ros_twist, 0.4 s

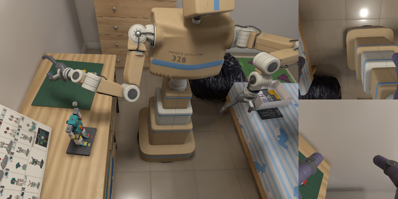R 98 -753 1060, -51 -84 -18, -31 -1 95, 76, tips 0 -47 146, 0 46 146. L 346 221 995, 0 0 -100, 0 -100 0, 126, tips 0 75 146, 0 -74 147. Base. Camera 877 -313 1784, -61 9 -79, 6 100 7

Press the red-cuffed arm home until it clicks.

right_twist: {linear: {x: -0.022, y: 0.039, z: -0.017}, angular: {x: 0.28, y: -0.67, z: -0.59}}
right_gripper: {position: 0.076}
right_thumb: {thumb_x: 0.000, thumb_y: 0.000, thumb_z: 0.000}
right_index: {index_x: 0.000, index_y: 0.000, index_z: 0.000}
left_twist: {linear: {x: 0.000, y: -0.001, z: 0.000}, angular: {x: 0.00, y: 0.00, z: 0.00}}
left_gripper: {position: 0.126}
left_thumb: {thumb_x: 0.000, thumb_y: 0.000, thumb_z: 0.000}
left_index: {index_x: 0.000, index_y: 0.000, index_z: 0.000}
cmd_vel: {linear: {x: 0.000, y: 0.000}, angular: {z: 0.000}}
